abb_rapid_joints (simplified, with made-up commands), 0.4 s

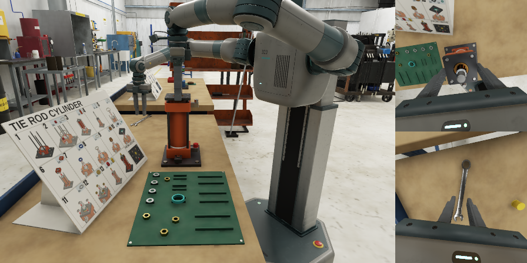R joints 109 82 -124 95 -89 74 -29, 483 -627 45, 0 0 -100, -66 76 0, 34. L joints 108 5 -93 95 -73 87 -121, 522 -92 246, 0 0 -100, -50 -87 -1, 92. Torso joints 637. Base. Camera 962 745 430, -50 -80 -33, -85 53 1
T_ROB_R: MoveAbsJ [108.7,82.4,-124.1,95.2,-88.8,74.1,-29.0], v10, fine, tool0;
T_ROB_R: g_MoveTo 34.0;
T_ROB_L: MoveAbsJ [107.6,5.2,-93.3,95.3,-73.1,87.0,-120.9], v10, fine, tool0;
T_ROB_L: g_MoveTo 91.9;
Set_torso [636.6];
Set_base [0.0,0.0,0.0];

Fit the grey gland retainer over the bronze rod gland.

T_ROB_R: MoveAbsJ [108.7,82.3,-124.1,95.1,-88.8,74.1,-29.1], v10, fine, tool0;
T_ROB_L: MoveAbsJ [106.5,5.4,-93.8,95.8,-74.2,86.1,-120.6], v30, fine, tool0;
T_ROB_L: g_MoveTo 81.8;
